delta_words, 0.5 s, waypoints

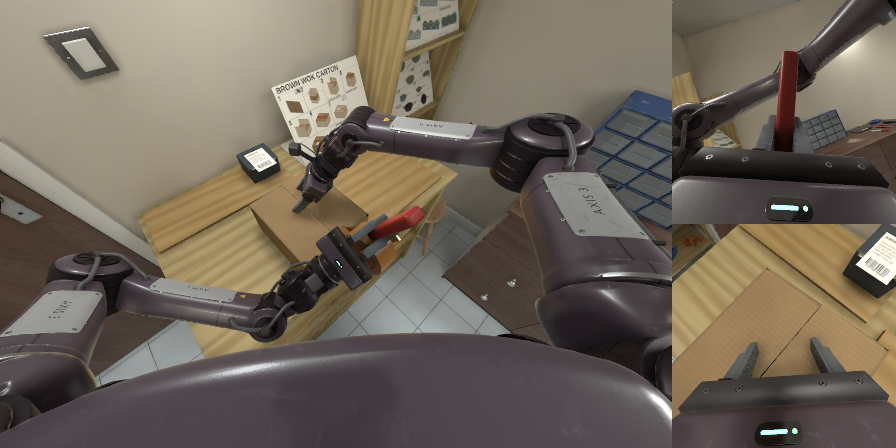R -108 504 429, -57 82 3, 5 0 100, 75. L 92 342 223, 79 -45 42, 61 44 -66, 22. Base. Head -6 56. Camera 1454, 0 83 56, 100 0 0

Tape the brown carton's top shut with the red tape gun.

R right 2 down 8 tipright 1 open 1 L left 36 up 10 away 39 tipnear 6 tipright 6 close 22 B500500500 E499500
